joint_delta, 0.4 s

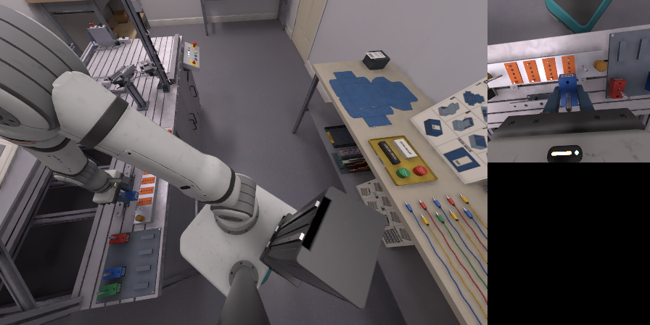R joints -27 28 121 1 31 -15, 455 199 105, 0 1 -100, -66 75 0, 31. Torso joints 517. Base. Camera -39 96 734, 28 -40 -87, -82 -57 0

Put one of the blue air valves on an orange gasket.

R629529463495508364469 B500500500
